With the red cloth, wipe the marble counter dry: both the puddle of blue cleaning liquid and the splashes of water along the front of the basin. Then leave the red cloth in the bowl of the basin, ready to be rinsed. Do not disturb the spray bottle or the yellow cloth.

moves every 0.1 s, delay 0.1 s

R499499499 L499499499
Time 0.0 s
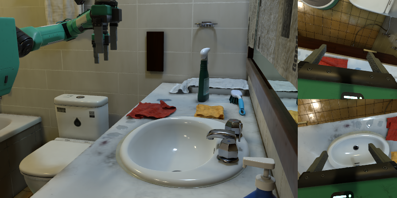C514 R466517472500600500523500597110e403476404 L441541597500600501522499598110e384506668

L504501496
L512505492
L523510486e522482489
L534515480500501500500e532478483
L541518475e539479478
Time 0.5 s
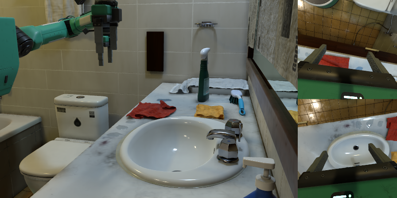C514 R466517472500600500523500597110e403476404 L448544593500600501522499598110e388501665

L544519473500501499500
L544520473500501499500
L544519474
L544519474499501499500
R498499500 L545520474e540493464
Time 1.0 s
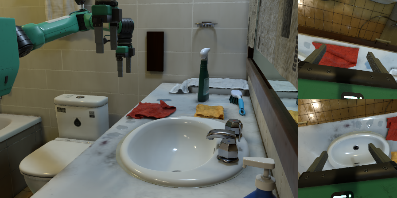C514 R466517472500600500523500597110e403476404 L471555580499600501523499597110e409492652

L545520474500501499500e539496462
L544519474500501499500e537498460
L540523476
L534529480499501499500
L523530487
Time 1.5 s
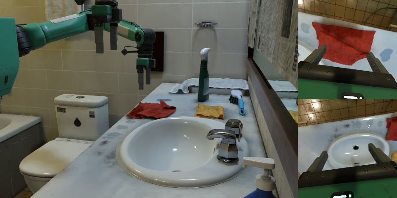C514 R466517472500600500523500597110e403476404 L494567567499600500525500597110e428490633

L511525494500501499500
L502516498
L499506499
hold
hold
